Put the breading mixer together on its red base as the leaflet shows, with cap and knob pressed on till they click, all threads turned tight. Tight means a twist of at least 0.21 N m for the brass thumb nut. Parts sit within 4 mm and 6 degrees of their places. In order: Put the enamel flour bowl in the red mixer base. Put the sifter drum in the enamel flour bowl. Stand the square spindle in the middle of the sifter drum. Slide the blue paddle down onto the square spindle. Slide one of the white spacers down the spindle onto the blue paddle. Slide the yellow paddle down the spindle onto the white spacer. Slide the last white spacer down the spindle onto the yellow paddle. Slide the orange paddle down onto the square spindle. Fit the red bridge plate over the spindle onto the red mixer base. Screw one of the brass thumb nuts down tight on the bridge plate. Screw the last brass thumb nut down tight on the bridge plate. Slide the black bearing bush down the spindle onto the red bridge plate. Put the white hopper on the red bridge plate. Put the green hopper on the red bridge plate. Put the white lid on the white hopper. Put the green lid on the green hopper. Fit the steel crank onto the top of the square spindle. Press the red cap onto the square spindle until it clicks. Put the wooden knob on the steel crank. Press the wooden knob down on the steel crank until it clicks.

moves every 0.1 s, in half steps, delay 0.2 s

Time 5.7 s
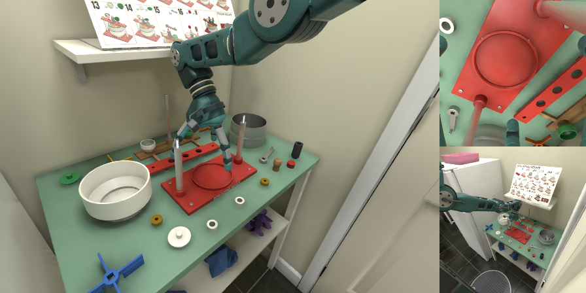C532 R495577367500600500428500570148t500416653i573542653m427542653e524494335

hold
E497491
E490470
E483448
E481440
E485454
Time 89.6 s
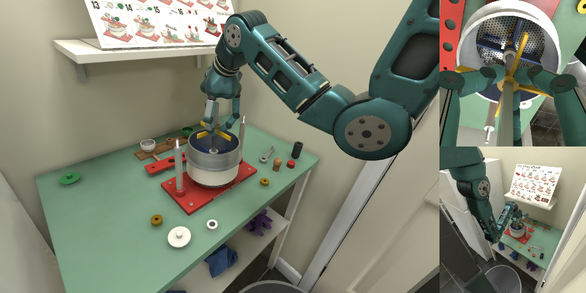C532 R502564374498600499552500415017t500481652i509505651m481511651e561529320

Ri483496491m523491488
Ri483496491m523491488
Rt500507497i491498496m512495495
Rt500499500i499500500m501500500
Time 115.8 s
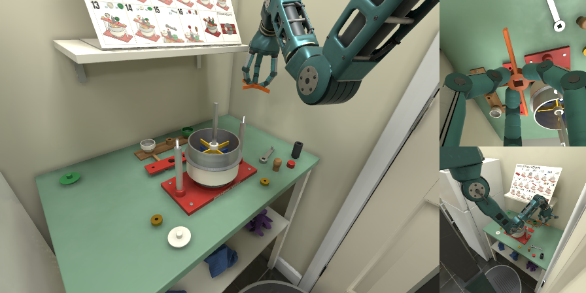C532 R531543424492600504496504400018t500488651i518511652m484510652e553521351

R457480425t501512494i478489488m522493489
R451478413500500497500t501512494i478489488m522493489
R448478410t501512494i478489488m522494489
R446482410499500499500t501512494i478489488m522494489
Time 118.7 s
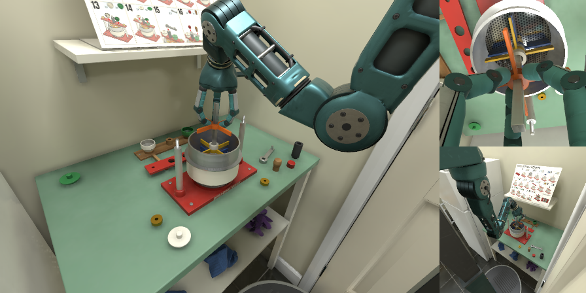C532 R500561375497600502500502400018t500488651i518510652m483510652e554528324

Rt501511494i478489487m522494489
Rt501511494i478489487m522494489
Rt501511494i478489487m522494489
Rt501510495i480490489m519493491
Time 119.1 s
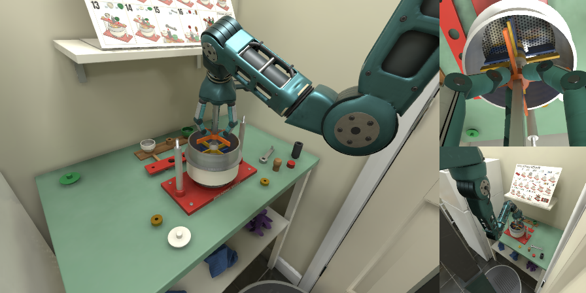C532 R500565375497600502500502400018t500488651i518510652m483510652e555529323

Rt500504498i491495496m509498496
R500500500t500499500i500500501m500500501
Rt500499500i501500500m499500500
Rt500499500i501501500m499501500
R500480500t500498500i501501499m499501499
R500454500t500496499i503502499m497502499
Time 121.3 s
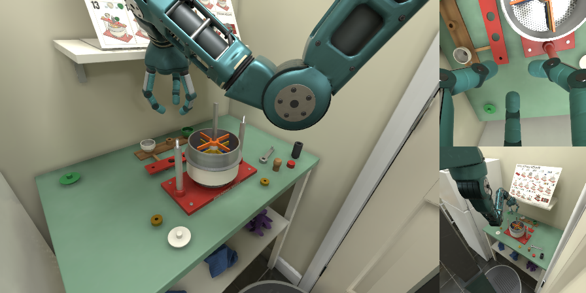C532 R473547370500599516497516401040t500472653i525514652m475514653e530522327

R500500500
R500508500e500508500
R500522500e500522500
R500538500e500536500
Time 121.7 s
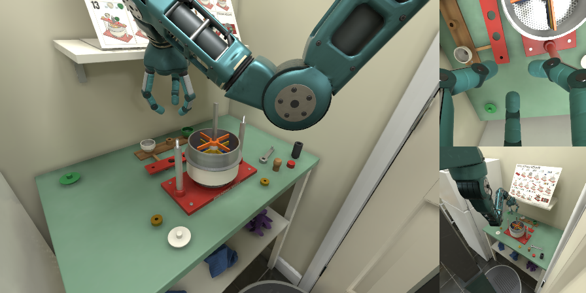C532 R473547370500599516497516401040t500472653i525514652m475514653e530522327

R500546500e501544499
R500546500e501544499
R500538500e499542501
R500522500e497528500
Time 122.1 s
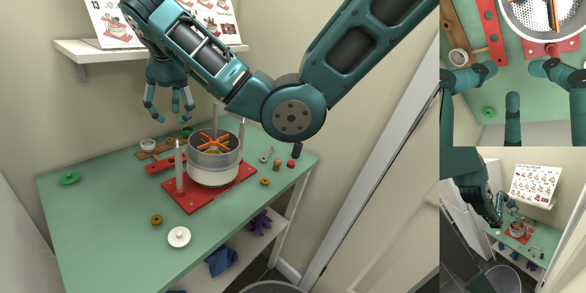C532 R473555370500599516497516401040t500472653i525514652m475514653e530530327

hold
hold
hold
hold
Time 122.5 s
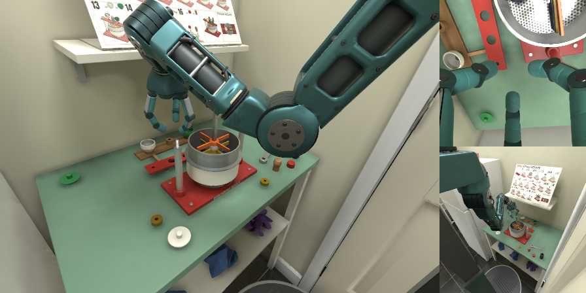C532 R473559370500599516497516401040t500472653i525514652m475514653e530534327

R499504501
R487522513503500500500
R476542527506502500500
R463564539507504501500
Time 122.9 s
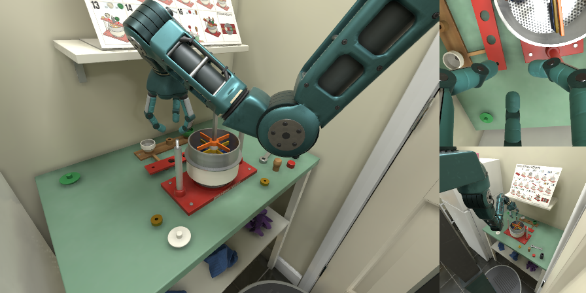C532 R472561371500599516497516401040t500472653i525514652m475514653e530534327

R453578549508506503500
R454588556507506504500
R463586562507508504500
R482580571501510504500
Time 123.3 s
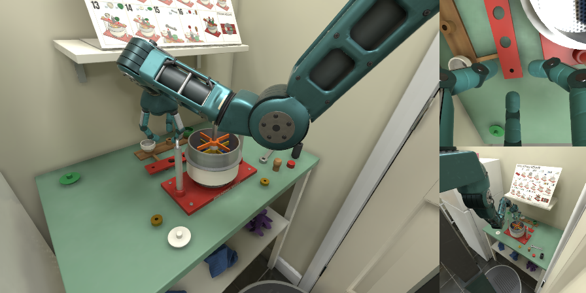C532 R464576381500598521494521402040t500472653i525514652m475514653e525531331

R504570575496512504500
R525554571490512504500
R539536563487512501500
R538522547489508500500
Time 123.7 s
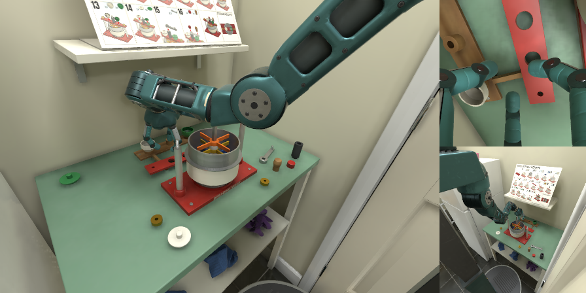C532 R463591395500598518485518403040t500472653i525514652m475514653e520526339

R527514533492506500500
R514508517
R504502507
hold
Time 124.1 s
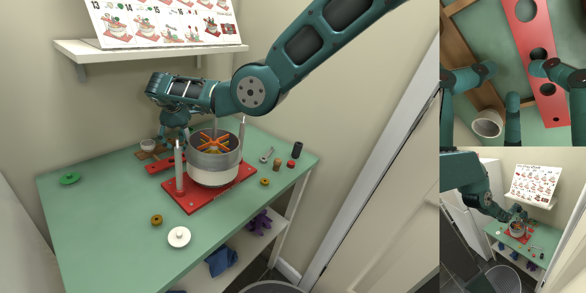C532 R469595403501599512481512403040t500472653i525514652m475514653e520524345

hold
R506510494
R510522490
R509526492
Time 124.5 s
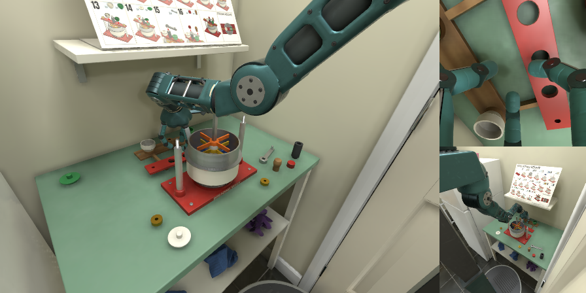C532 R470595403500599512481512403040t500472653i525514652m475514653e521525344

R504522496
R499518501
R496516504
R491510508
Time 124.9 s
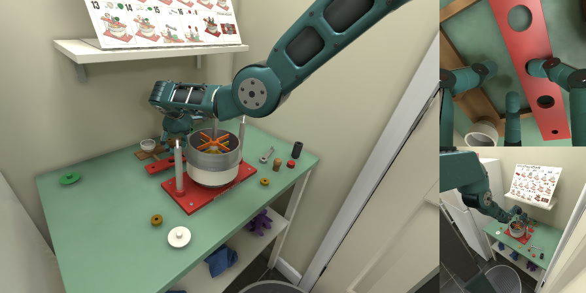C532 R471600402501599512481512403040t500472653i525514652m475514653e520525344

R489504511
R483502511
R480500508
R483494503
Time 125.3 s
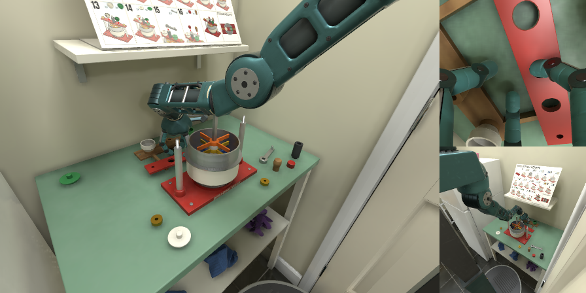C532 R469601404501599512481512403041t500472653i526515652m475514653e516520347

R489486500i498499500
R496476499
R504472499
R506482497
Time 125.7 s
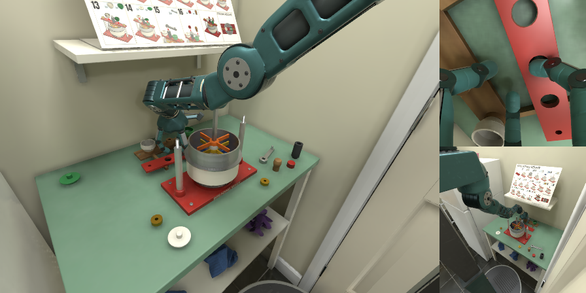C532 R466599404501599512481512403040t500472653i525514653m475514653e515519348

hold
Ri501500500
R499500501
hold
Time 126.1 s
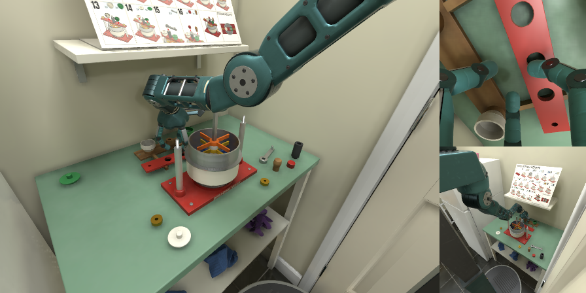C532 R467596403501599512481512403039t500472653i524514652m475514653e517521346

hold
R504500499499504501500t500495500i504503500m496502500
R507500499496508501500t500489500i509505500m491505500
R509502497494508500500t500485500i513508500m487508500
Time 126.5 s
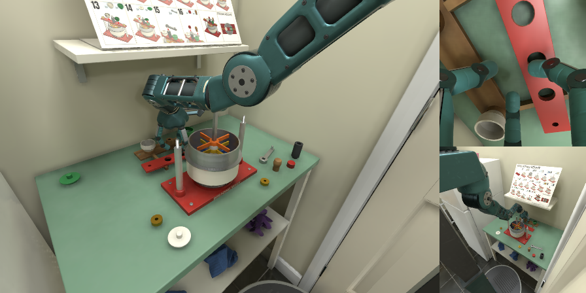C532 R467596403500599512480512403042t500471653i525515653m475515653e517521347

R507502496493508501500t500487500i512507500m488507500
R507502496493508501500
R509500494494508500500m496502499
R509500494494508500500
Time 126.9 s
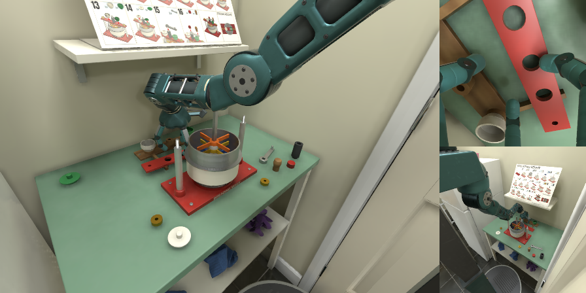C532 R468597403500600507474507404073t500455653i539522653m462522653e517521347

R507500496494508500500
R507502496494508500500
R507502496494508500500
R509508497496508501500
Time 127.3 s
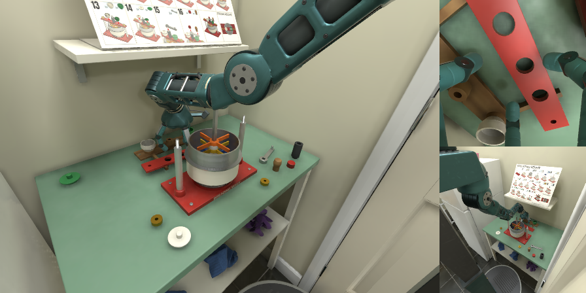C532 R470597401500600503468503405075t500454653i540523653m460523652e517521348

R506512497496506501500
R504522499
R500526500
R501520499
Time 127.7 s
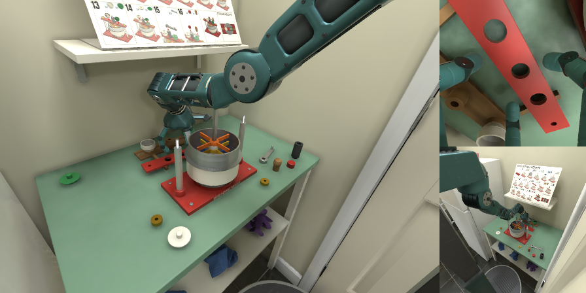C532 R471599401500600500464500407075t500454653i540523653m460523652e517520349

hold
hold
R500500500
hold
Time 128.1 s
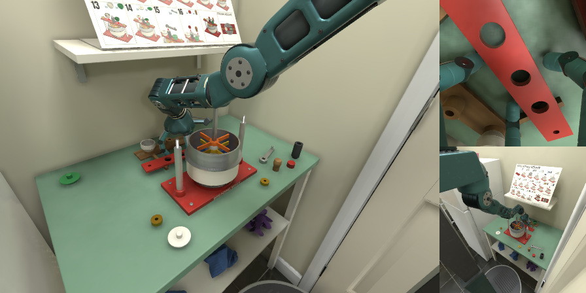C532 R471602401500600500464500407075t500454653i540523653m460523652e516519350

hold
Rt500509500i490494500m508495500
Ri489493501
Ri489493501
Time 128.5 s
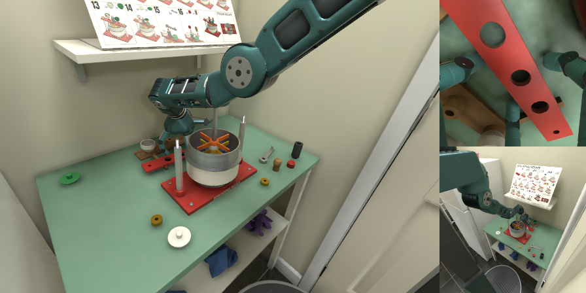C532 R471602401500600500464500407072t500456653i538522653m461522652e515518350

Rt500503500i489493500
Rt500504499i487493499m503498500
Rt500506499i487492498m505497500
Rt500508498m507496500
Rt500509498m508495499
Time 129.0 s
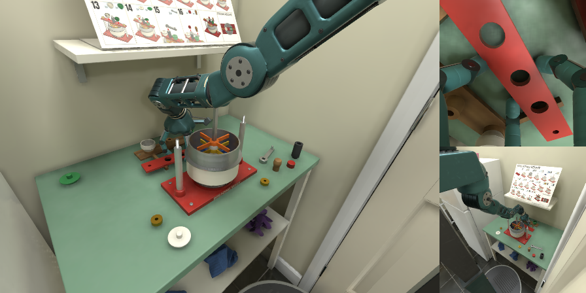C532 R471602401500600500464500407059t500462653i532519655m467519653e515518350

Rt500510497m509495498
hold
hold
R501486499
R499470496
